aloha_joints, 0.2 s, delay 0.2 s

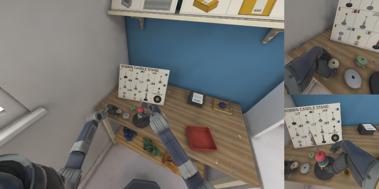R joints -1 15 -36 99 -17 -65 86, 525 18 139, 33 55 -77, 85 -52 0, 55, tips 15 12 124, 24 82 125, 7 82 125, -10 40 66, -21 39 59. L joints 53 23 -52 68 43 -35 23, 602 252 14, 31 -57 -76, -88 -48 0, 22, tips 16 -21 124, 15 -71 126, 7 -45 62, -10 -43 56, -22 -42 51. Torso joints 601. Base. Camera 114 9 706, 71 7 -70, 10 -100 0
[0.917, 0.404, -0.907, 1.187, 0.746, -0.602, 0.405, 0.23, 0.016, -0.021, 0.124, 0.015, -0.071, 0.126, 0.007, -0.045, 0.062, -0.010, -0.043, 0.056, -0.022, -0.042, 0.051, -0.015, 0.255, -0.626, 1.720, -0.295, -1.127, 1.494, 0.57, 0.015, 0.012, 0.124, 0.024, 0.082, 0.125, 0.007, 0.082, 0.125, -0.010, 0.040, 0.066, -0.021, 0.039, 0.059, 0.601, 0.000, 0.000, 0.000]

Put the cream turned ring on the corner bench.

[0.914, 0.404, -0.907, 1.185, 0.744, -0.601, 0.408, 0.07, 0.016, -0.027, 0.123, 0.016, -0.065, 0.125, 0.007, -0.044, 0.063, -0.010, -0.043, 0.056, -0.022, -0.042, 0.051, -0.091, 0.353, -0.632, 1.600, -0.305, -1.125, 1.590, 0.51, 0.015, 0.016, 0.124, 0.024, 0.079, 0.125, 0.007, 0.079, 0.125, -0.010, 0.040, 0.066, -0.021, 0.039, 0.059, 0.601, 0.000, 0.000, 0.000]
